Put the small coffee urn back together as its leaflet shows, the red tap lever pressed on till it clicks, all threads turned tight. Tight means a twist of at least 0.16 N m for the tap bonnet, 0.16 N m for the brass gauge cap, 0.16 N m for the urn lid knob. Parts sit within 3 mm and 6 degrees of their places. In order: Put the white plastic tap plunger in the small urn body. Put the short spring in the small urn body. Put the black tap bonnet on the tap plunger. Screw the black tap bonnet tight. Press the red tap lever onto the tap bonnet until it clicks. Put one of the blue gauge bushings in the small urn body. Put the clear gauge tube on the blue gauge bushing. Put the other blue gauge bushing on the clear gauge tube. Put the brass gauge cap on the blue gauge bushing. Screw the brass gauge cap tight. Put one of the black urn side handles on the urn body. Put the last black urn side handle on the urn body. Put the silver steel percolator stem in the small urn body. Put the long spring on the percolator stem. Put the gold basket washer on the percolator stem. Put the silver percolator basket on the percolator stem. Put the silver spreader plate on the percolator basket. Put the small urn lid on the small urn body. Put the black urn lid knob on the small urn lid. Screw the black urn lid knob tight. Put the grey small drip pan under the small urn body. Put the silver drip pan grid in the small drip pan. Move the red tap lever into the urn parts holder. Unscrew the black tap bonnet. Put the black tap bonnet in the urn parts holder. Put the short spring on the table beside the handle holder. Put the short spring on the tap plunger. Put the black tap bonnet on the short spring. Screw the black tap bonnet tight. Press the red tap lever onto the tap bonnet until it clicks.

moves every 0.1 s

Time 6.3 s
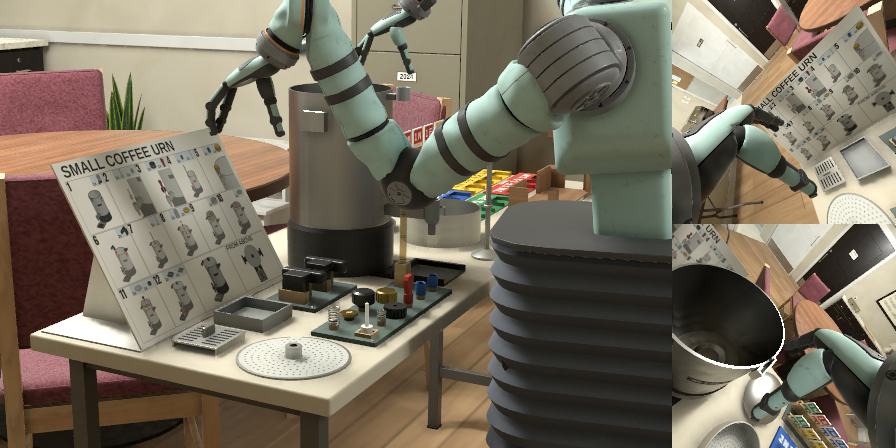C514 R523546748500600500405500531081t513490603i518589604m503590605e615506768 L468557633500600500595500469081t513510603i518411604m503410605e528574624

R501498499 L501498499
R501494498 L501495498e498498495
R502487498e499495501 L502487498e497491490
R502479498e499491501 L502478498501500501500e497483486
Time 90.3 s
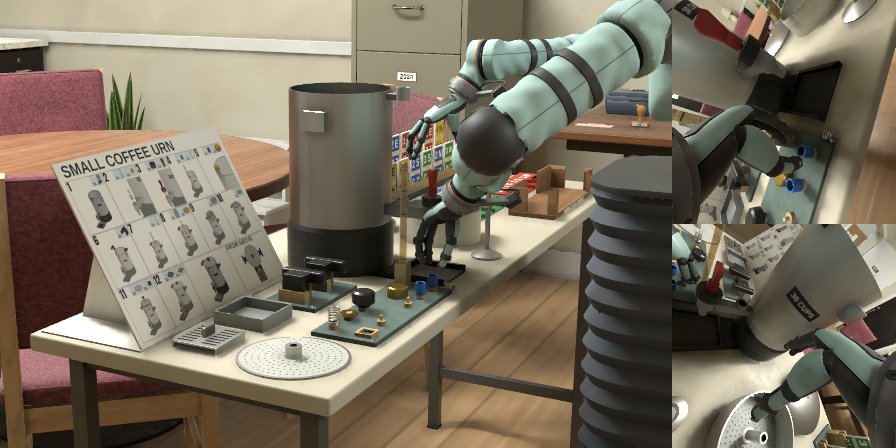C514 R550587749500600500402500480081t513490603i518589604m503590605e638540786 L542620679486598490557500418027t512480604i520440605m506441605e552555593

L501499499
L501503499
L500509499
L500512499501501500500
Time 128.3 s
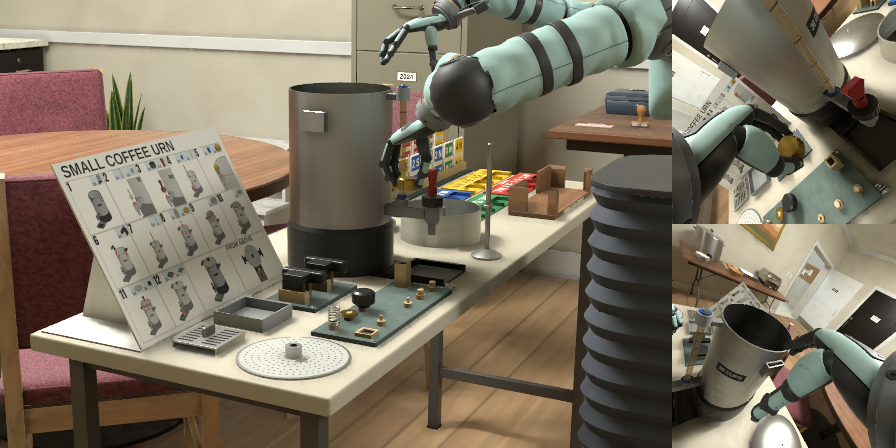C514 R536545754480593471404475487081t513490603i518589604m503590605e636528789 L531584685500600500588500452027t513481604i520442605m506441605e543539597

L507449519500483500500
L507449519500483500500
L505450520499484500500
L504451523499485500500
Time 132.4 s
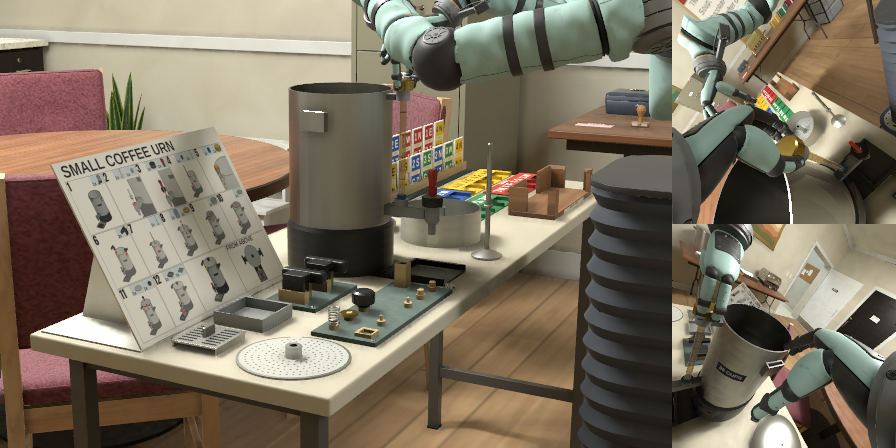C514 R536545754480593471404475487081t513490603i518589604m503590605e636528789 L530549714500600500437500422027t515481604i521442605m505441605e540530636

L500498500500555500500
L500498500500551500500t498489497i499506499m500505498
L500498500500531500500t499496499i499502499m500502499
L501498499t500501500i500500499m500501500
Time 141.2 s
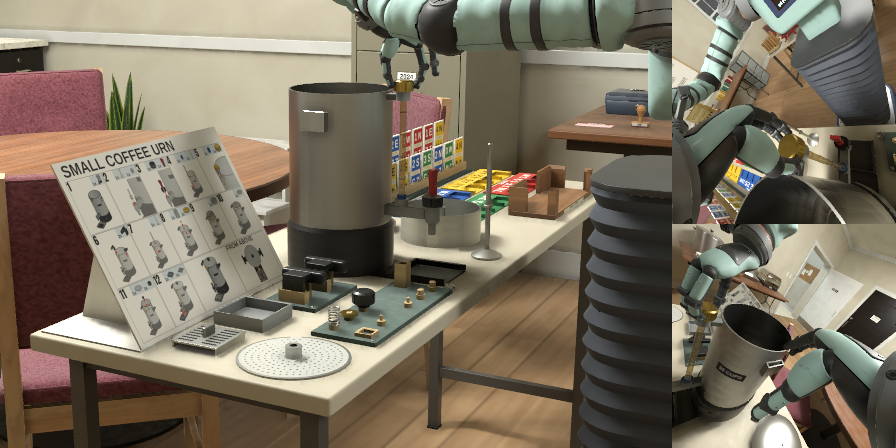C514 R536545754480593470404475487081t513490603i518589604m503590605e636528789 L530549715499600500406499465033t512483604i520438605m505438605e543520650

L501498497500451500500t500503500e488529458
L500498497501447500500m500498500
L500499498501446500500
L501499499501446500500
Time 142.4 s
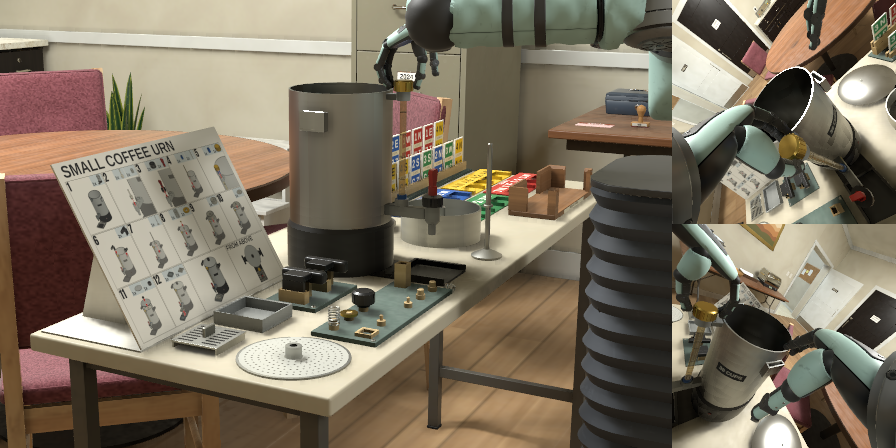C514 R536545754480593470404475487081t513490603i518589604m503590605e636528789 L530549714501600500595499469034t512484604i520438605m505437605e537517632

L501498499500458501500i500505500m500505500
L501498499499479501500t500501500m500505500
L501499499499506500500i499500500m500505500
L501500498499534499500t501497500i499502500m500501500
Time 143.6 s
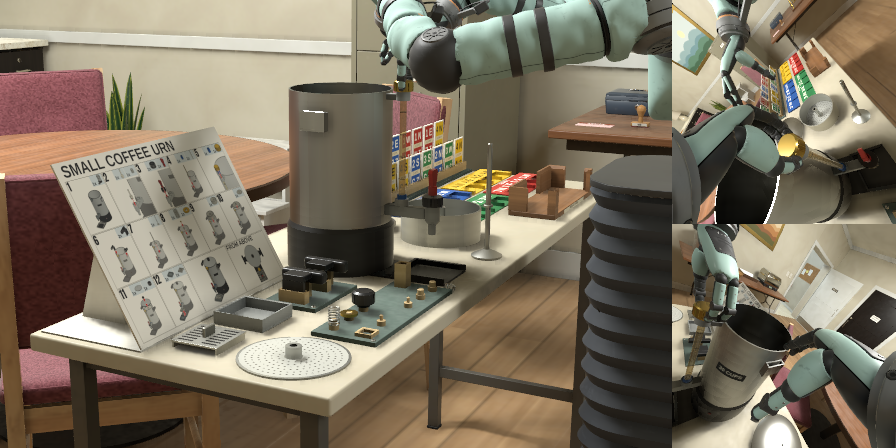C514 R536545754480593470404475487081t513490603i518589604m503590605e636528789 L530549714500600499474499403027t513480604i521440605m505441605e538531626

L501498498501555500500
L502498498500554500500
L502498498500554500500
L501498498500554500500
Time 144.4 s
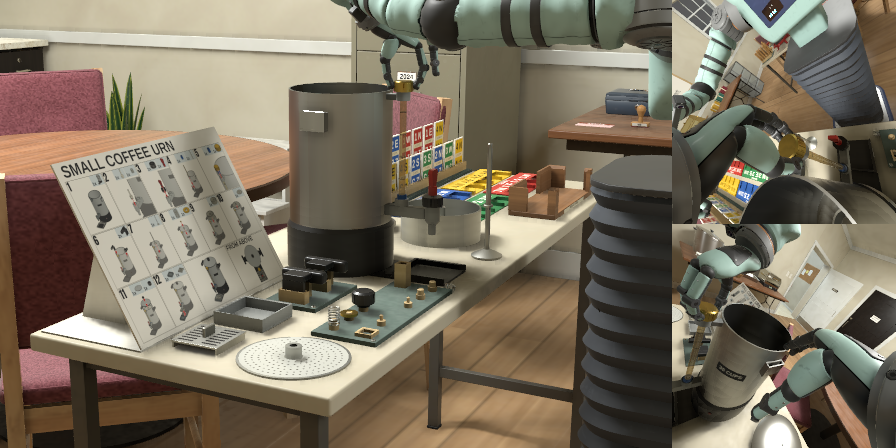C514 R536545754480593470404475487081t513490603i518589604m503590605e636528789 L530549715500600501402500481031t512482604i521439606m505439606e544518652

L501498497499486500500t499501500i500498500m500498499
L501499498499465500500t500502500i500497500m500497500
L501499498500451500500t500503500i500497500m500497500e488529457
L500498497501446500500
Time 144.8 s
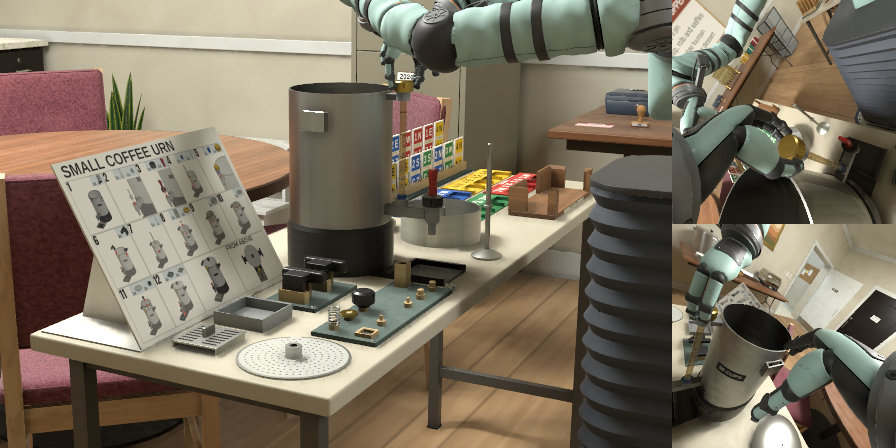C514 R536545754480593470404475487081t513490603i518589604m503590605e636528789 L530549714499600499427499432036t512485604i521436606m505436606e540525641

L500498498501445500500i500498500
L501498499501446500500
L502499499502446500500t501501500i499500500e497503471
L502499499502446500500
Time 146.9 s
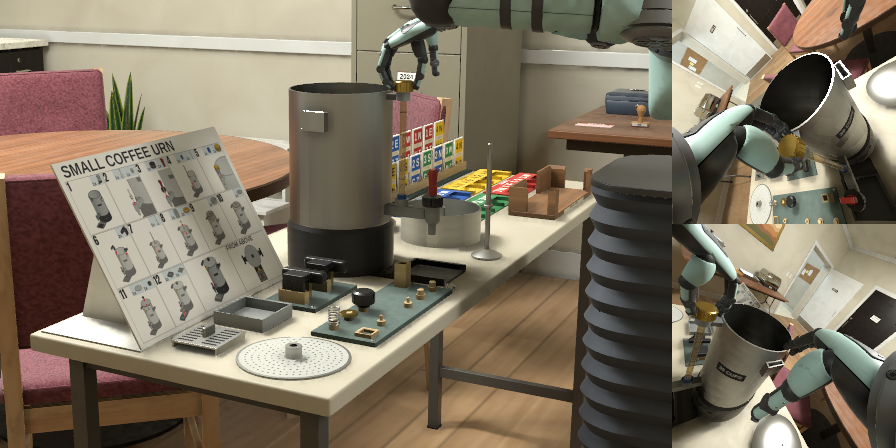C514 R536545754480593470404475487081t513490603i518589604m503590605e636528789 L530549714500600499598499482028t512482604i520441606m506442605e538511637

L501499498500552500500t502487497
L501499498501554500500t502486497i499508498m499508498e499536469
L502499499501555500500t501485497i499509498
L502499499501555500500
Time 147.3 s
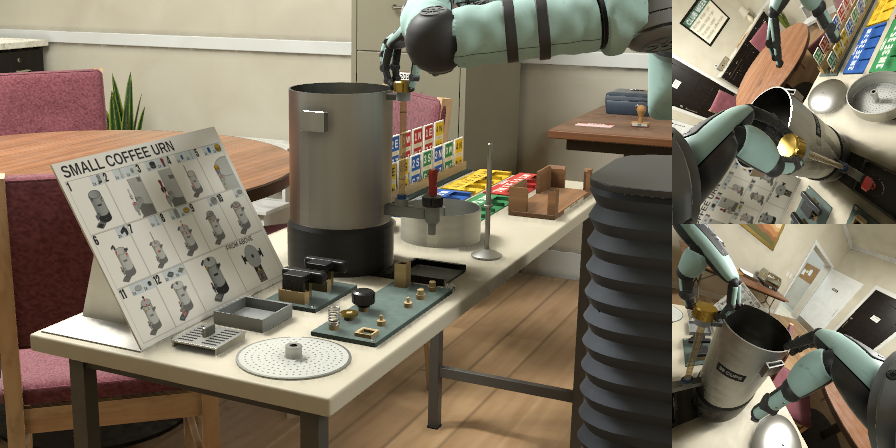C514 R536545754480593470404475487081t513490603i518589604m503590605e636528789 L530549714500600499554499416027t513481604i520441605m505442605e537525623

L502499499500555500500m500508497
L501499499500554500500e503514510
L501499498501554499500
L501498498500555499500
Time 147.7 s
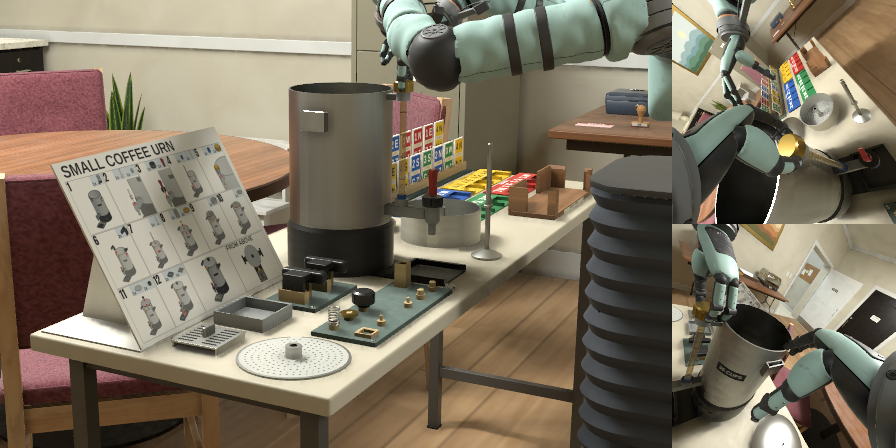C514 R536545754480593470404475487081t513490603i518589604m503590605e636528789 L530549714499600500474499403027t513481604i521441605m505441605e538530626

L501498498500555499500
L502499498500555499500
L502498498500554500500
L501498498500550501500t500490498i499508498m500507498
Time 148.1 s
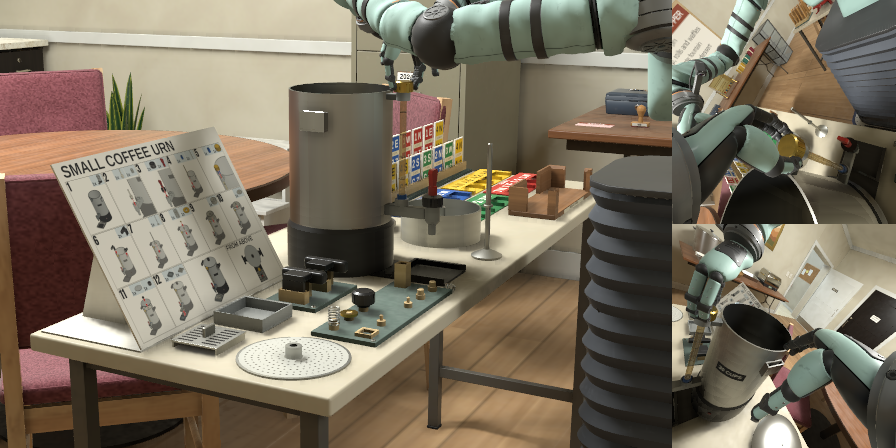C514 R536545754480593470404475487081t513490603i518589604m503590605e636528789 L530549715501600500410501455027t512481604i520441606m505441605e541523645

L501498498500530501500t500496499i500502499m500502499
L501497497500509501500t500501500i500499500m500499500
Li500498500m500498500
L500498497499495500500t500501500i500498500m500498500
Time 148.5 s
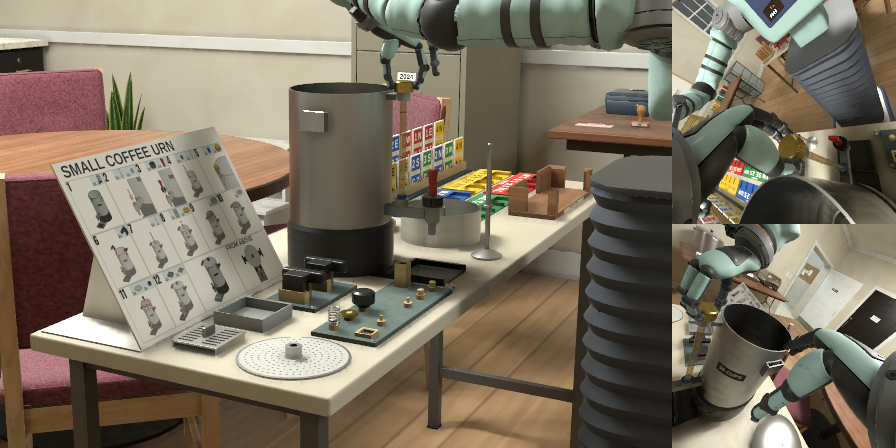C514 R536545754480593470404475487081t513490603i518589604m503590605e636528789 L530549715500600501402500481031t512483604i521439605m505440606e544518652

L501498498499476500500t500502500i500497500m500498500
L501499498500456501500t500504500i500496500m500496500
L501499497501447501500t501504500e489528454
L501498497501446500500t501502500
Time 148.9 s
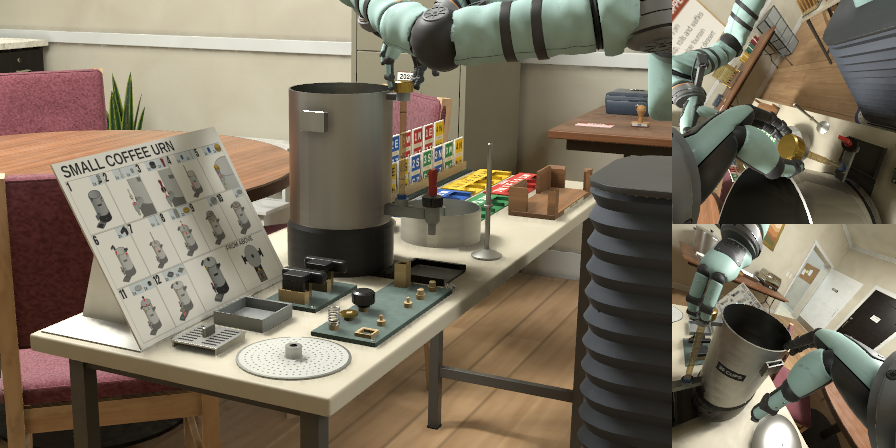C514 R536545754480593470404475487081t513490603i518589604m503590605e636528789 L530549714499600499427498432038t512486604i521435605m505436606e539526637

L501498498501446500500i499500500
L501499499501446500500
L501498500502446500500e497499476
L501499500502446500500
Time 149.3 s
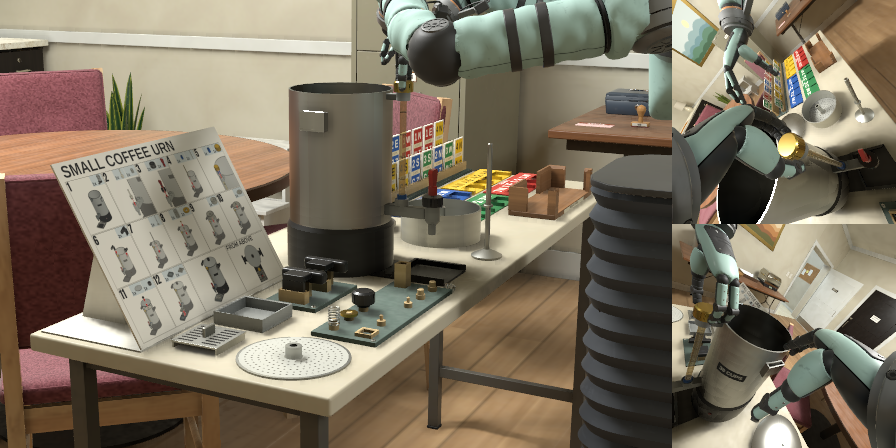C514 R536545754480593470404475487081t513490603i518589604m503590605e636528789 L530549714499600499501499400039t512486604i520435605m505435606e537528623

L502499500501446500500
L502498500501446500500
L502498500501447500500e499480521
L501498500500447500500t500497500i500503500m501503500
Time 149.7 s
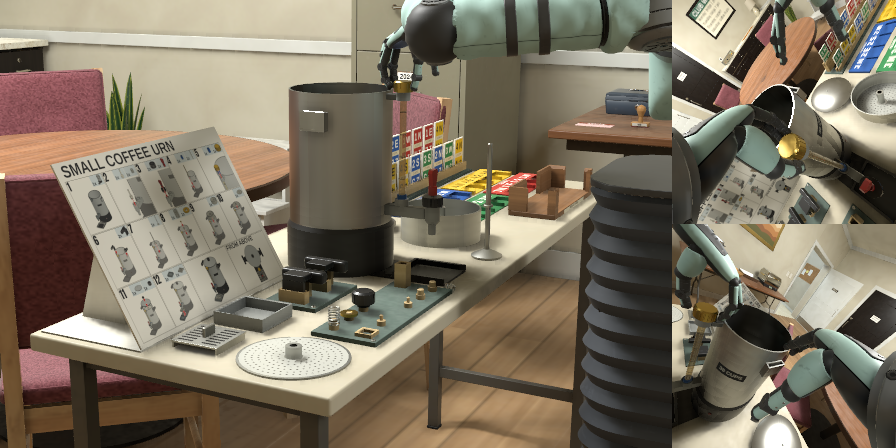C514 R536545754480593470404475487081t513490603i518589604m503590605e636528789 L530549714501600499574499433039t513486604i520435605m505435606e536520626

L501498500500446500500t500495500i500505500m501506500
L501497499500449501500t500495500i500505500
L501498499499468501500t500495500i500505500m500506500
L501499499499492501500t501500500i500505500m500506500
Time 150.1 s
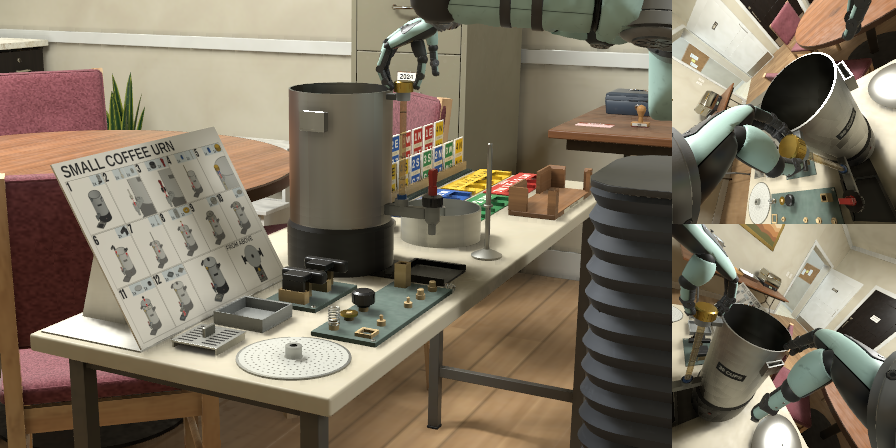C514 R536545754480593470404475487081t513490603i518589604m503590605e636528789 L530549714500600500600500495031t512483605i520440606m506440606e539507639

L501499498500520500500t501497499i500501499m500502499
L501499498500543499500t502491498i500503499m500504498
L502500498500553499500t501484497i499506499m499507497
L501499498500555500500t500483496i499508498m499508497
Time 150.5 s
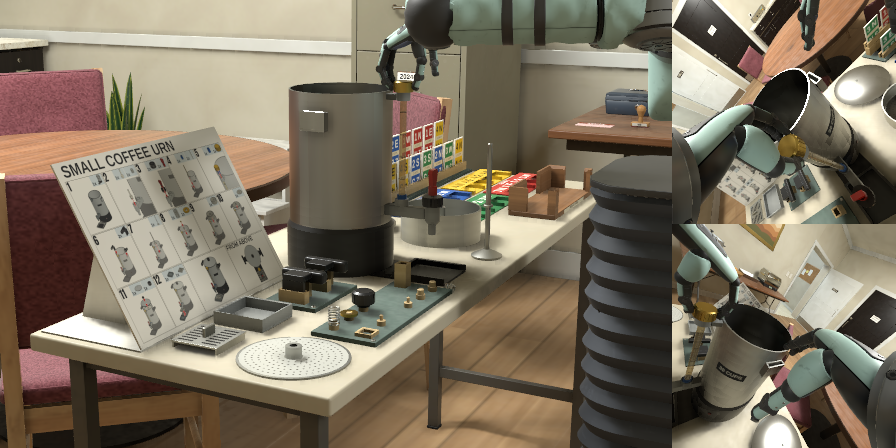C514 R536545754480593470404475487081t513490603i518589604m503590605e636528789 L530550714501600499584499446028t514482604i520441605m505441605e536518629

L501499498500556500500i499509498m500509497
L501499498501555500500t498485496e503526484
L500499498501555500500m500510497
L500499498501555500500
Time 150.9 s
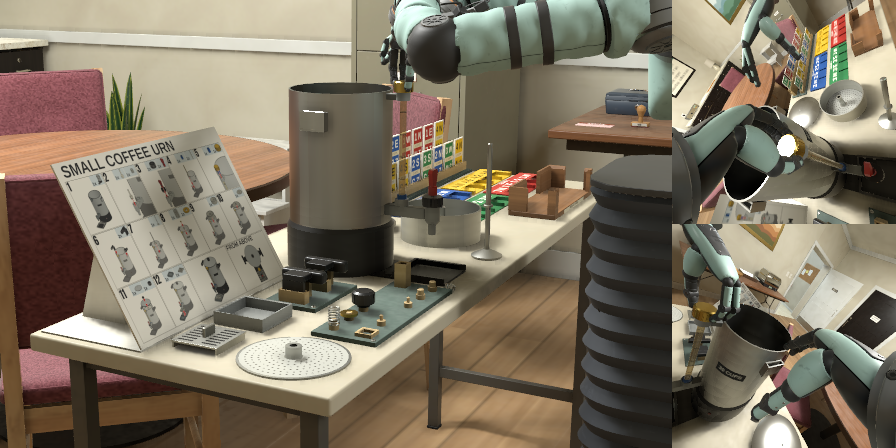C514 R536545754480593470404475487081t513490603i518589604m503590605e636527789 L530550714499600499515499401027t514481604i520441605m506441606e537528622

L500499498501555499500
L500499499500555499500e504501532
L500498499500555500500
L500498498500555500500
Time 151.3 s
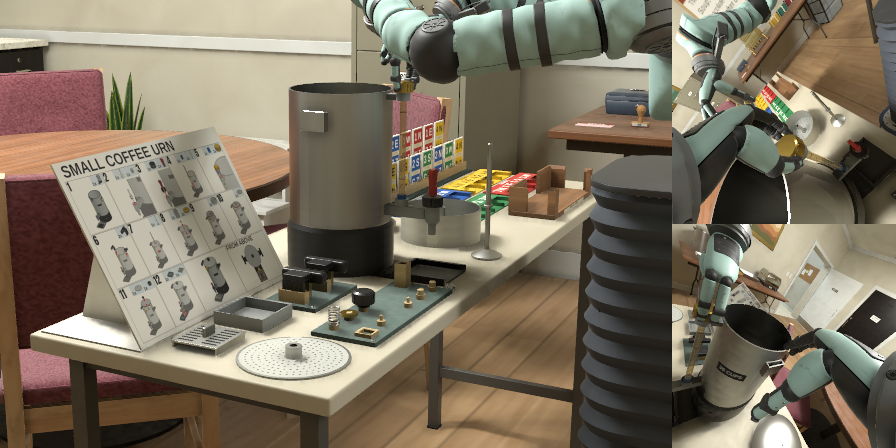C514 R536545754480593470404475487081t513490603i518589604m503590605e636528789 L530550714499600500437499422027t513480604i520441605m505440606e539528634

L501498498500555499500
L501498498500551500500t499489498i499507499m500508498
L500498499501531500500t500496499i500502499m500503499
L501498499500510500500t501500500i500499500m500499500
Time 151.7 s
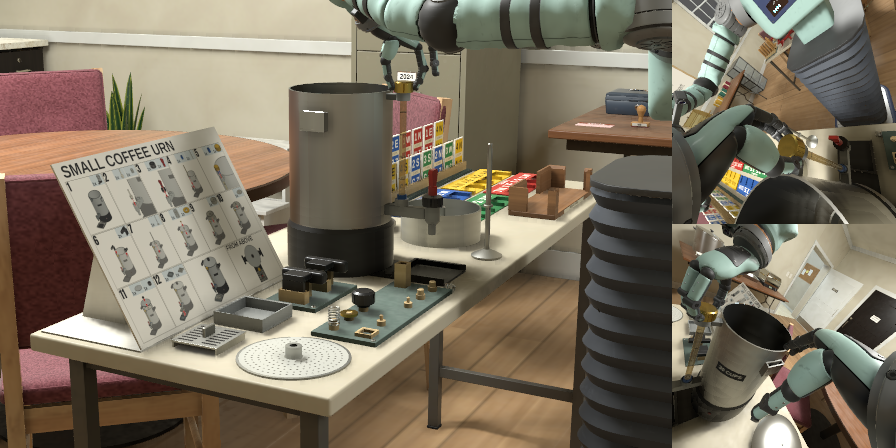C514 R536545754480593470404475487081t513490603i518589604m503590605e636528789 L530550715501600501402501479028t513481604i520440605m505440606e544518651

L501497498t500501500i500499500
L500497498500496501500t500501500i500498500m500498500
L501498498500476501500t500502500i500498500m500498500
L502499498500456500500t500504500i500496500m500496500
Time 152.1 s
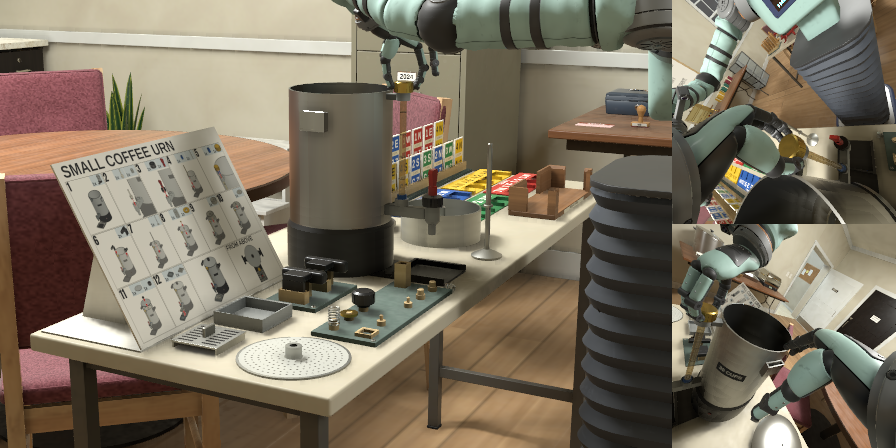C514 R536545754480593470404475487081t513490603i518589604m503590605e636528789 L530549715499600500406499465032t513483604i520438605m505438606e542520647

L501499497501448500500i500497500
L500498497501446500500t500502500
L500498498501446500500m500499499e496514462
L501498499501446500500m500500499
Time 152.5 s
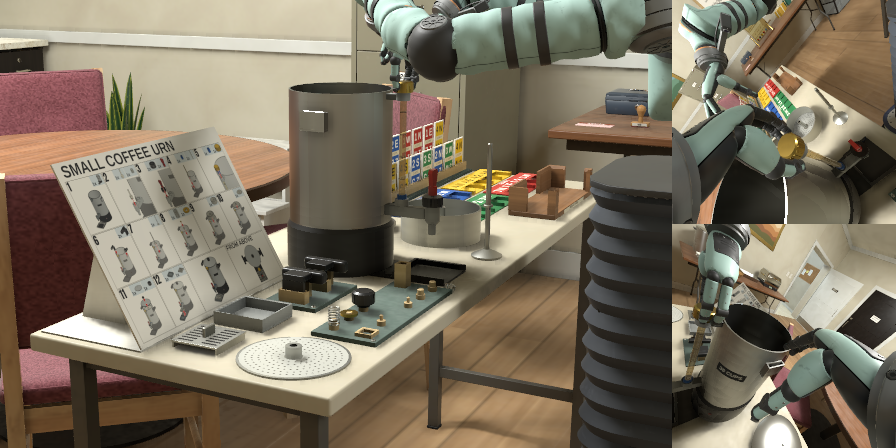C514 R536545754480593470404475487081t513490603i518589604m503590605e636528789 L530549714499600498460498408039t513486604i520435605m505434606e538528628

L502498500502446500500
L502499500502446500500
L501499500501447500500e498488499
L501498500501447500500
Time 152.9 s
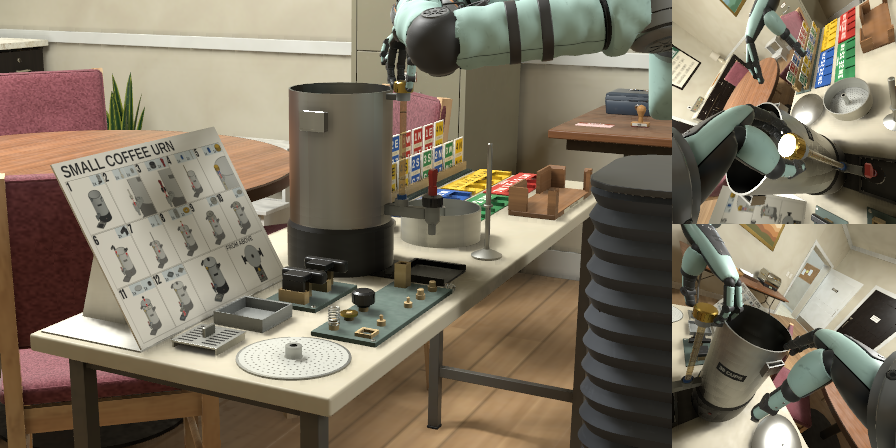C514 R536545754480593470404475487081t513490603i518589604m503590605e636528789 L530549714500600499541499409039t513486604i520435605m505435605e536524622

L502498500501446500500
L502498500500446500500t500497500i500503500m500503500
L501498500500446500500t500495500i500505500m500505500
L501497499500450501500i500505500
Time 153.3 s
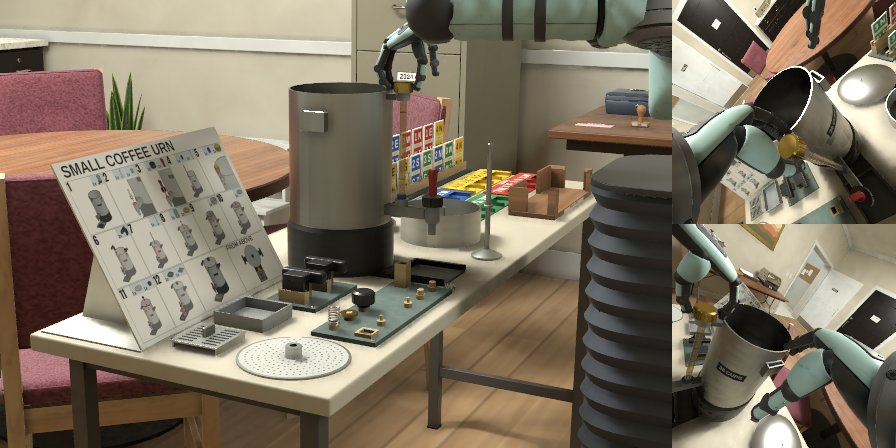C514 R536545754480593470404475487081t513490603i518589604m503590605e636528789 L530550714501600500595499469034t513484604i520438605m505437605e537512633

L501498499499468501500t499496500i500505500m500505500
L501499499499488500500t500501500i500505500m500505500
L500499498499497500500t500502500i500501500m500505500
Lt501496499i499502499m500501499
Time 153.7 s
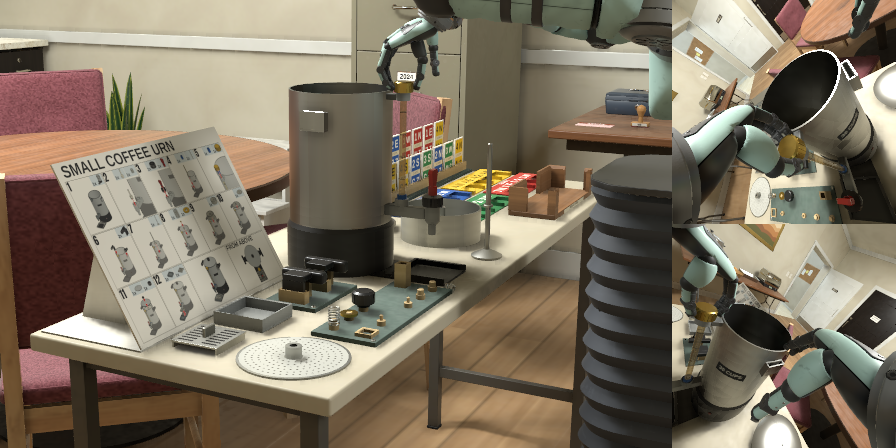C514 R536545754480593470404475487081t513490603i518589604m503590605e636528789 L530550714500600500600500498030t512484605i521441606m505442606e539505640

Lt501488498i499505499m500502499
Lt502483496i499507498m500504498
Lt501487498i499505499m500503499
Li499506499m500504499
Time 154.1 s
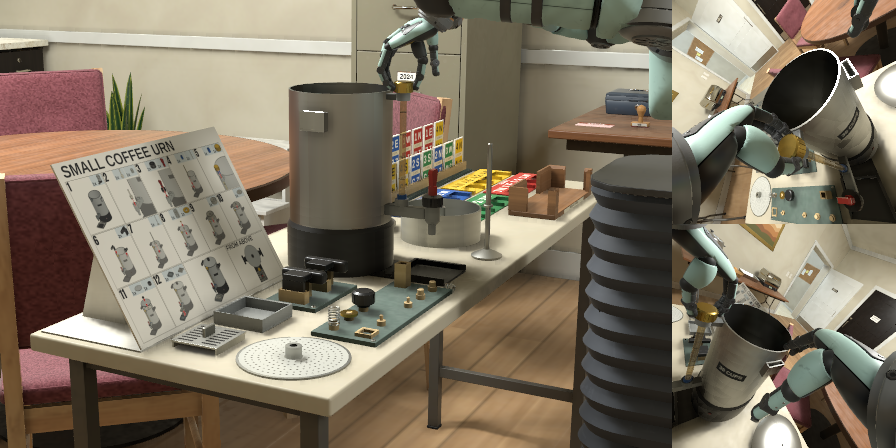C514 R536545754480593470404475487081t513490603i518589604m503590605e636528789 L530550714500600499600500498028t512482604i520441605m505442605e539505640

L501499499500511500500t502483496i499510498m500507498
L501499499500531499500t502479494i499511497m500508497
L501499498500545499500t502478494i498512497m500510497
L501499498501549500500t503476492i498514496m500511496
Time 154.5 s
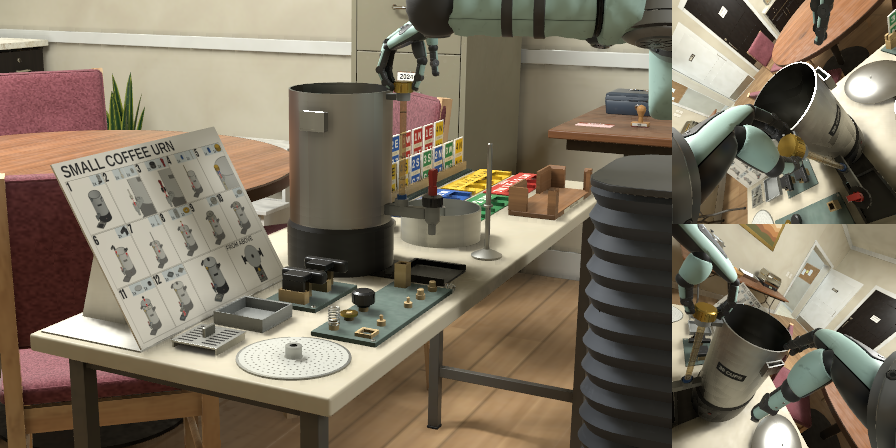C514 R536545754480593470404475487081t513490603i518589604m503590605e636528789 L530550714501600499591499458027t513481604i521441605m505442605e537514631

L501499498501549500500t503473491i498515496m499512496
L501499499500550500500t503472490i498516495m499513495
L501499499500550500500
L501499498501549500500t502472490e503521495
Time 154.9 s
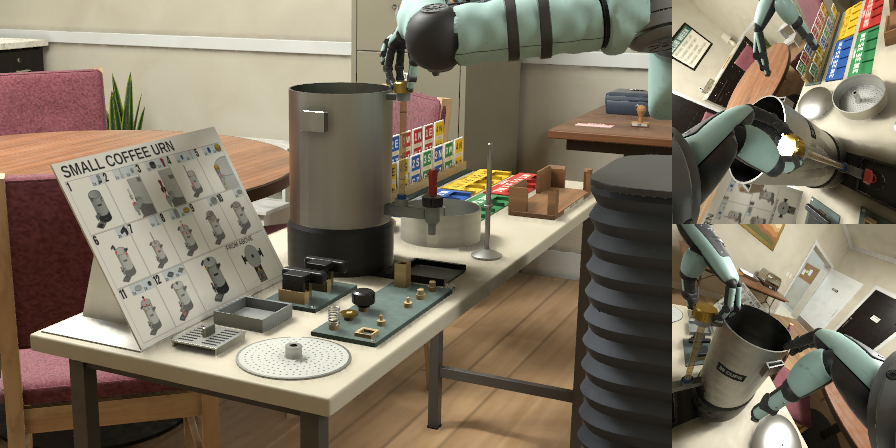C514 R536545754480593470404475487081t513490603i518589604m503590605e636528789 L530550714500600499537499407026t513480604i521441605m504442605e536524622

L501499498501549499500
L501498499500549499500
L501498499501543500500
L501498498501534500500
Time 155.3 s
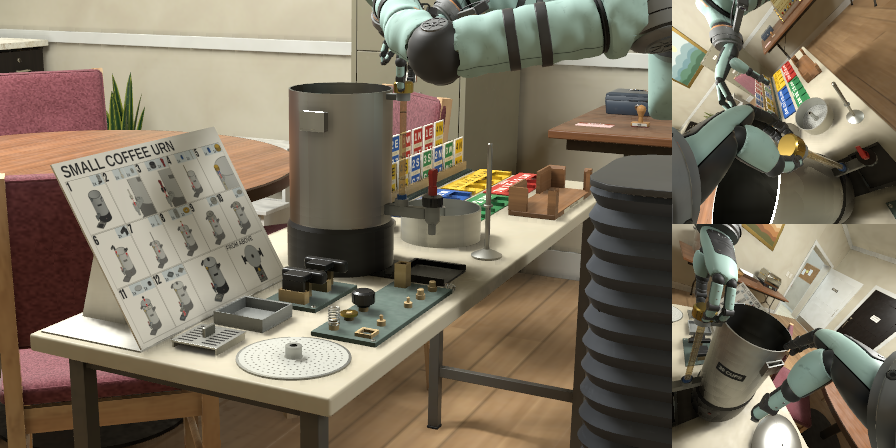C514 R536545754480593470404475487081t513490603i518589604m503590605e636528789 L530550714499600500467500406026t513480604i521441605m504442605e538528626

L501498498500527500500
L501498499500525500500
L501498498500519500500t500473490m501513495
L501498498500509500500
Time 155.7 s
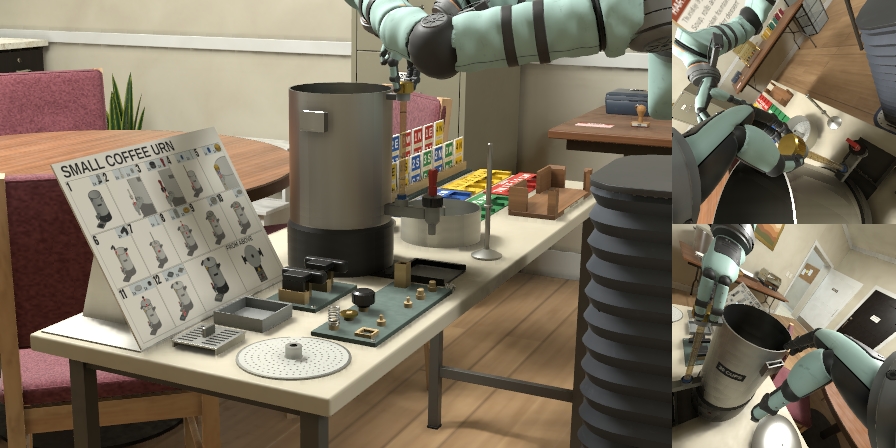C514 R536545754480593470404475487081t513490603i518589604m503590605e636527789 L530550715500600501435501424026t515480604i521441605m504442605e539527633

hold
hold
Lt498479494i498513497m500509497
Lt499493498i499504499m500503499
Lt500501500i500499500m500499500
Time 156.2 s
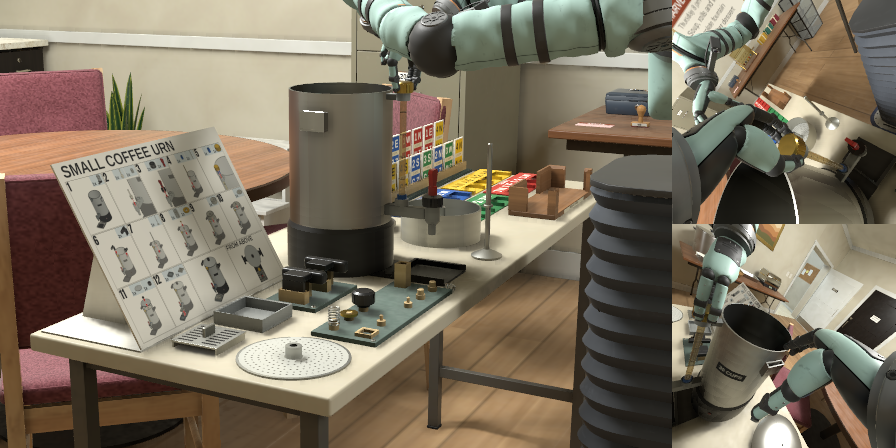C514 R536545754480593470404475487081t513490603i518589604m503590605e636527789 L530550715500600501434500425027t515481604i520440606m504441605e539526634

Lt500501500i500499500m500499500
Lt500502500i500499500m500498500
Lt500502500i500498500m500498500
Lt500506500i500495500m500495500
Lt499507500i500493500m501491500
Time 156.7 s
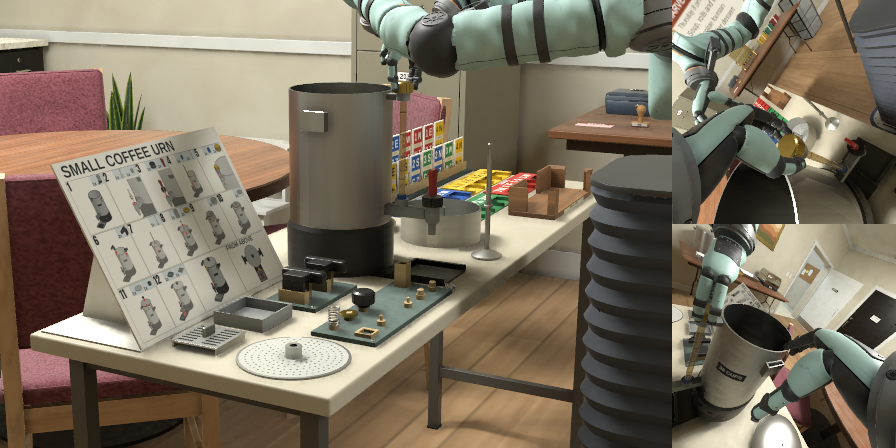C514 R536545754480593470404475487081t513490603i518589604m503590605e636528789 L530550714500600500434500425037t515485604i521436606m504437605e539526634

Li500496500m501493500
Lt498503500m501497500
Lt499501500
Lt499500500m500501500
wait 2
Lt500495500i499506500m500505500
hold
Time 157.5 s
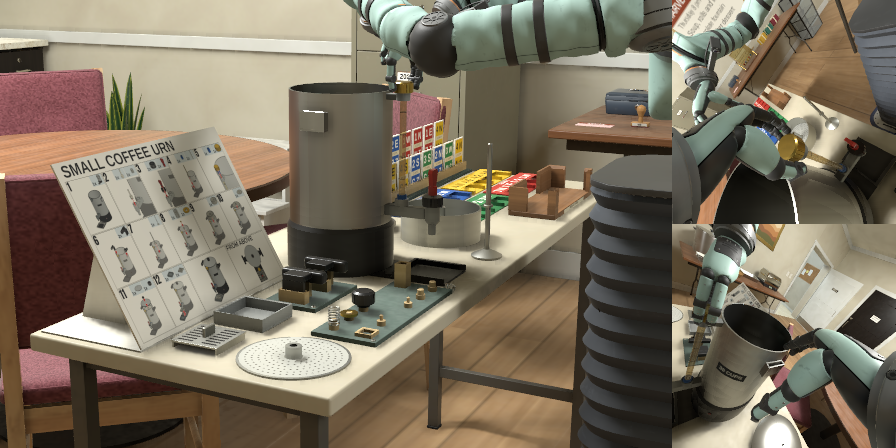C514 R536545754480593470404475487081t513490603i518589604m503590605e636528789 L530550714500600500434500425043t513489604i520434606m505433605e539526634

Lt500495500i500506500m500505500
Lt500496500i500506500m500505500
Lt500496500i500504500m500505500
Lt500496500i500501500m500505500
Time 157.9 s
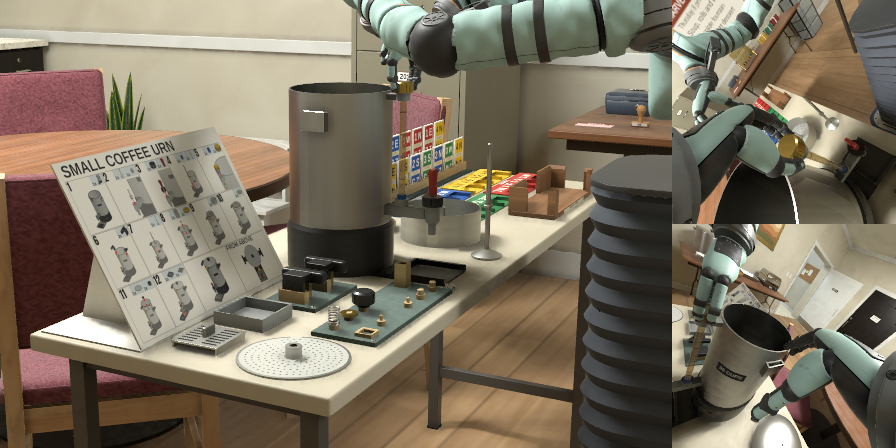C514 R536545754480593470404475487081t513490603i518589604m503590605e636528789 L530550714500600500434500425031t513483605i520440606m505439606e539526634

Lt500496500i500500499m500500499
Lt500495499i499506499m500503499
Lt501485496i499512497m500508497
Lt502477492i498516496m500513495
L501499498500505500500t502475491i498517495m500514495
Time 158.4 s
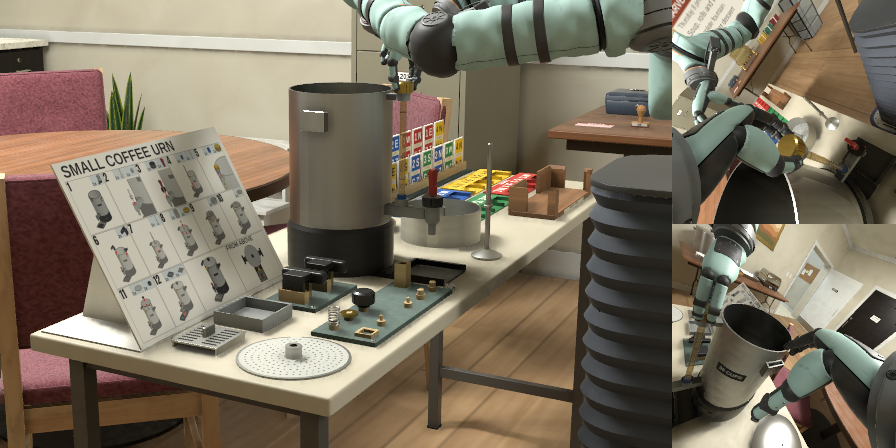C514 R536545754480593470404475487081t513490603i518589604m503590605e636528789 L530550714500600500433500426027t513480604i520441605m505441605e539526634

L501498498500514500500t502474491m500514495
L501498498500521501500t502474491i498517495
L502498498500523501500
L502498497500518500500t498474490
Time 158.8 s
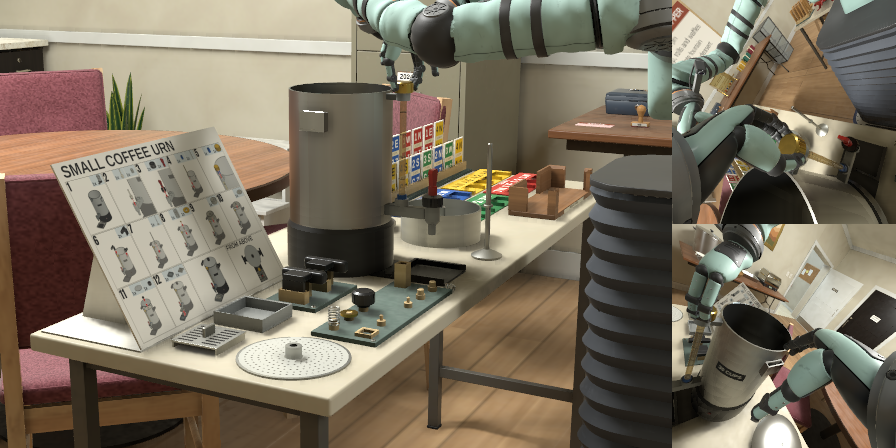C514 R536545754480593470404475487081t513490603i518589604m503590605e636527789 L530550715500600500415500448026t518480604i520441605m505442605e540523641

L501498497500509500500
hold
hold
Lt495473490
L501498498500500500500
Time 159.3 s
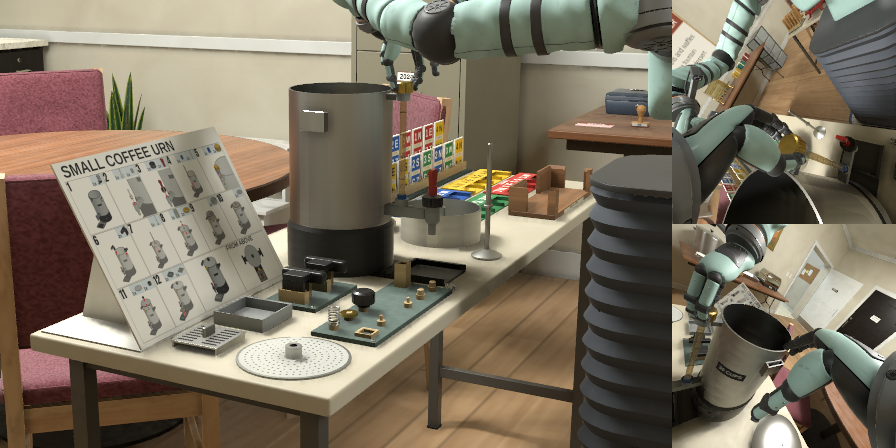C514 R536545754480593470404475487081t513490603i518589604m503590605e636527789 L530550715500600500413500452026t518480604i520441605m505442605e541522643

hold
hold
Lt494473490
L501499498500500500500
hold
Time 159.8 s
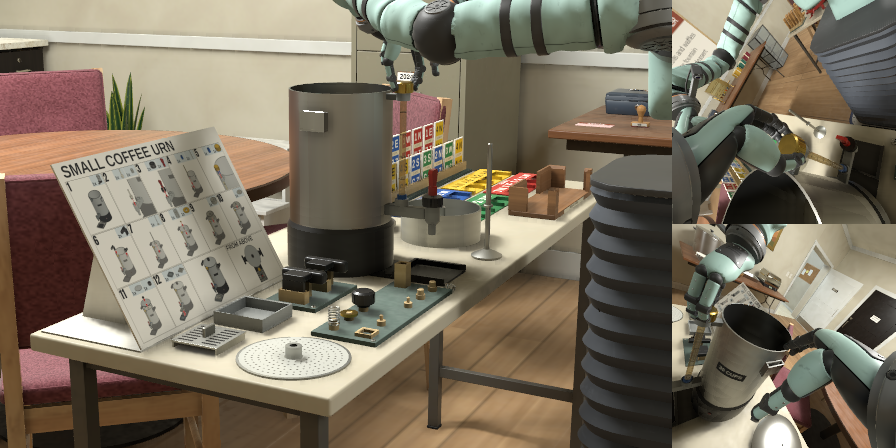C514 R536545754480593470404475487081t513490603i518589604m503590605e636528789 L530550715500600500413500451026t517480604i520441605m505442605e541522643

L501498498t493473490i498516495
hold
Lt496481494i499512497m500509497
Lt498494499i500503499m500503499
Lt500501500i500499500m500499500
Lt500501500i500499500m500499500
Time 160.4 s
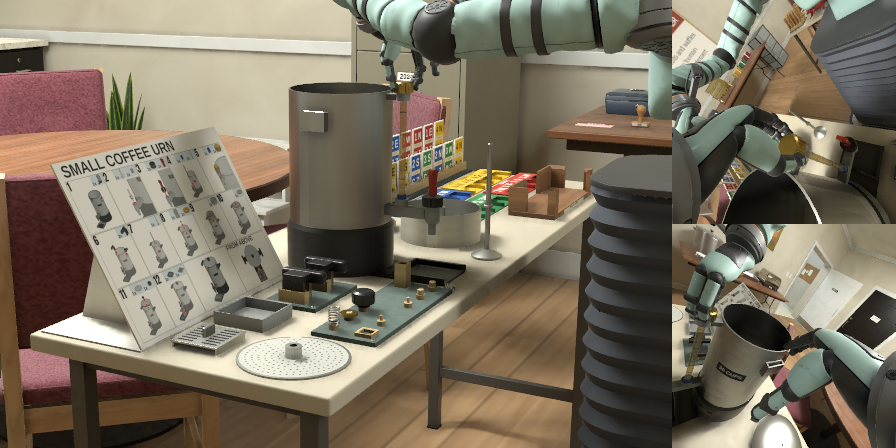C514 R536545754480593470404475487081t513490603i518589604m503590605e636528789 L530550715500600500413500451028t518481604i521440605m505441605e541522643

Lt500502500i500498500m500498500
Lt500502500i500498500m500498500
Lt499506500i499494500m500494500
Lt497507500i499494500m501492500
Lt496505500m501495500
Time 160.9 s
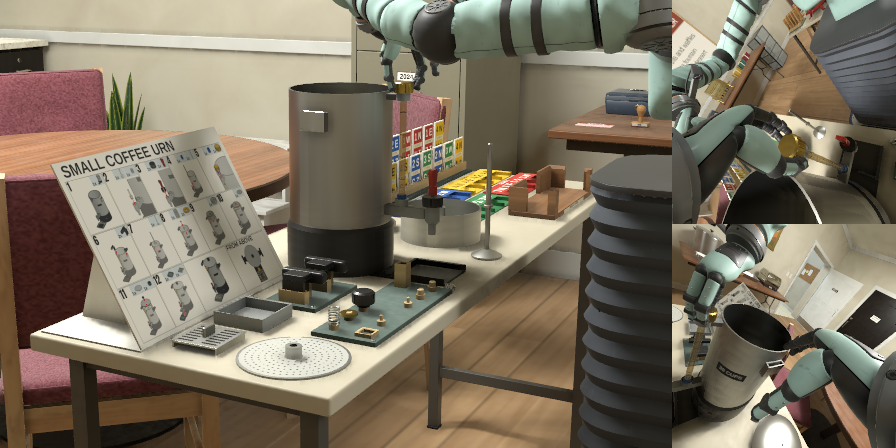C514 R536545754480593470404475487081t513490603i518589604m503590605e636528789 L530550715500600500413500451040t517487604i520435606m505435605e541522643

hold
hold
Lt499500500
Lt499500500
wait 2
L501489498500501500500
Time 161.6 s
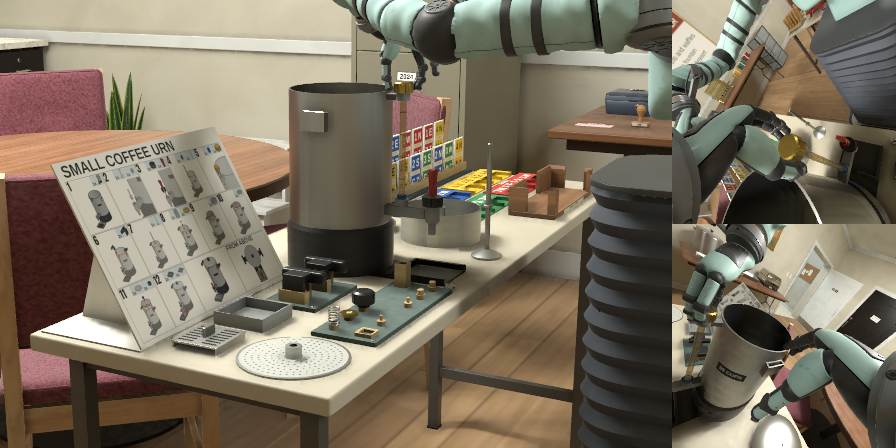C514 R536545754480593470404475487081t513490603i518589604m503590605e636528789 L530550715500600500413500451044t513489604i520433606m506433605e541522643

L501480497
L501478497
L501481497
L501488498
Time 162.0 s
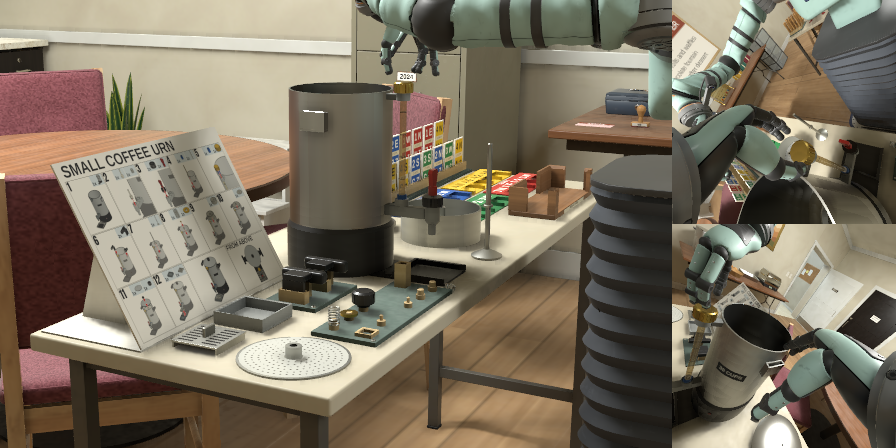C514 R536545754480593470404475487081t513490603i518589604m503590605e636528789 L530541714500600500412500452044t513489604i520433606m506433605e540517643

hold
hold
hold
B502502496
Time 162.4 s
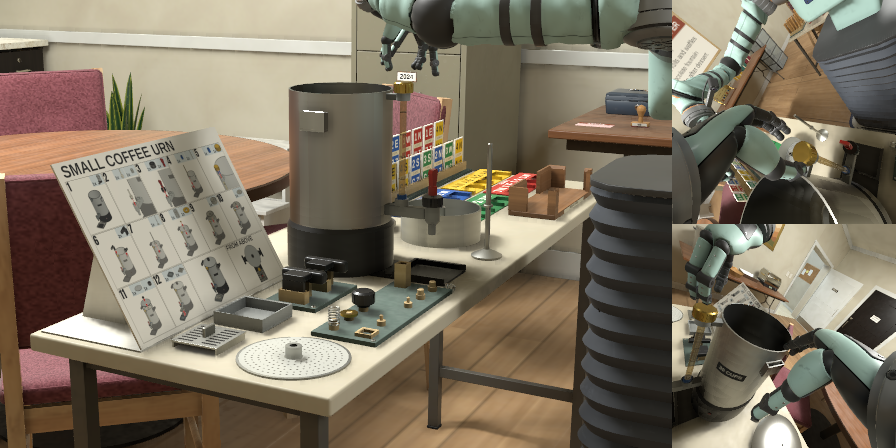C514 R536545754480593470404475487081t513490603i518589604m503590605e636528789 L530541714500600500412500452044t513489604i520433606m506433605e540516644

B507510484
B514519467
B520527452
B525533443
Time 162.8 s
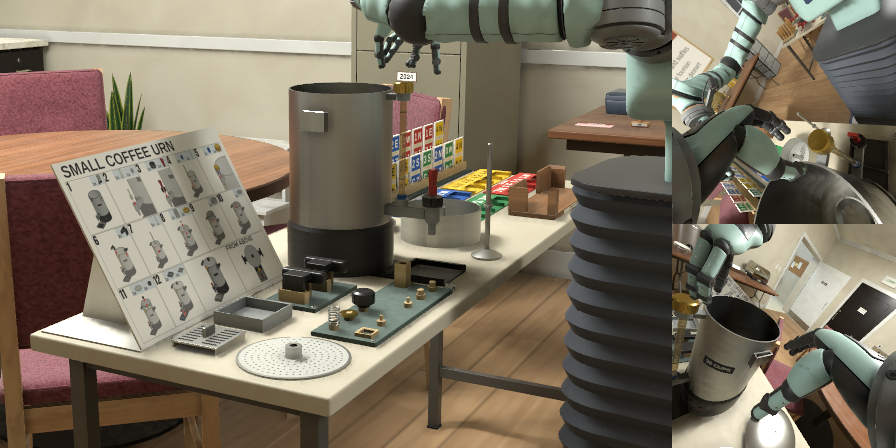C514 R537545762476593473403475498081t513490603i518589604m503590605e639528785 L526541723500600500407500462044t513489604i520433606m506433605e530517650

B528537437
B528536436
B526533441
B522528451
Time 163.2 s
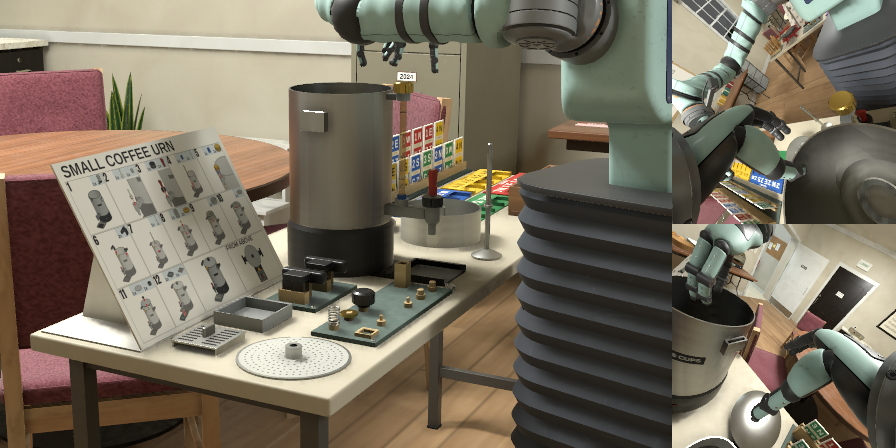C514 R538545774472593478404475516081t513490603i518589604m503590605e644528778 L520541738501600500402501480044t513489604i520433606m506433605e511516666

L505497500500500501500 B515520465
B508511482
L505497498
hold
